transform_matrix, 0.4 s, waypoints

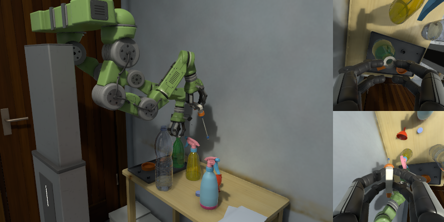R 519 -241 420, 41 0 -91, -87 32 -39, 9, tips 19 -10 146, 18 15 146, -18 13 145, -18 -12 145. L 579 -27 187, -21 -3 -98, -96 -17 21, 20, tips 18 19 131, 18 -17 131, -18 -14 130, -18 15 130. Base. Camera -505 -1035 681, 69 69 -22, 71 -71 -1
right matrix: -0.289 -0.865 0.410 0.519 -0.948 0.317 0.001 -0.241 -0.131 -0.388 -0.912 0.420; gripper: 0.009; thumb: 0.019 -0.010 0.146; index: 0.018 0.015 0.146; middle: -0.018 0.013 0.145; ring: -0.018 -0.012 0.145
left matrix: 0.171 -0.963 -0.210 0.579 -0.985 -0.168 -0.031 -0.027 -0.006 0.212 -0.977 0.187; gripper: 0.020; thumb: 0.018 0.019 0.131; index: 0.018 -0.017 0.131; middle: -0.018 -0.014 0.130; ring: -0.018 0.015 0.130
base: 0.000 0.000 0.000

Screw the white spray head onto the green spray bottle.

right matrix: -0.289 -0.865 0.410 0.519 -0.948 0.317 0.001 -0.240 -0.131 -0.388 -0.912 0.420; gripper: 0.000; thumb: 0.018 0.017 0.129; index: 0.017 -0.023 0.123; middle: -0.018 -0.022 0.123; ring: -0.018 0.023 0.123
left gripper: 0.027; thumb: 0.018 0.023 0.131; index: 0.018 -0.021 0.131; middle: -0.018 -0.019 0.130; ring: -0.018 0.020 0.130
